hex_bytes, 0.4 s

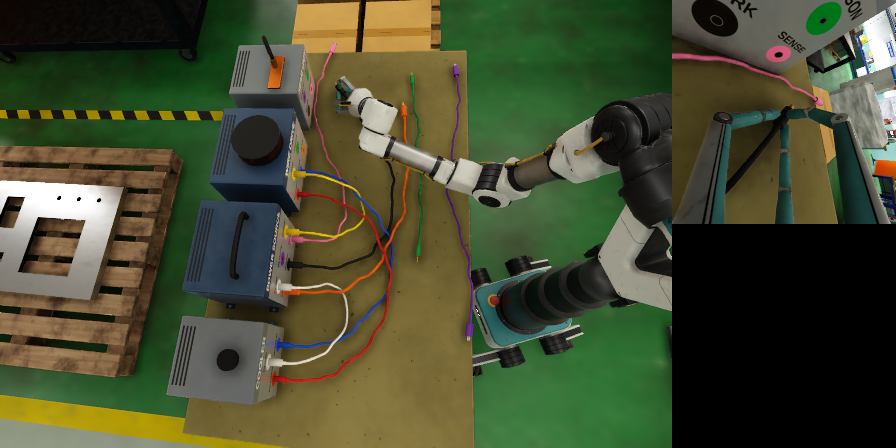R -109 1057 828, -42 53 74, 62 -42 66, 14, tips 0 -13 199, 10 5 197, -13 9 199. Base. Camera 1089, -11 94 32, 99 12 0

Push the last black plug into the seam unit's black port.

9228A172E800800800FFF800800800800800800800800800800800800
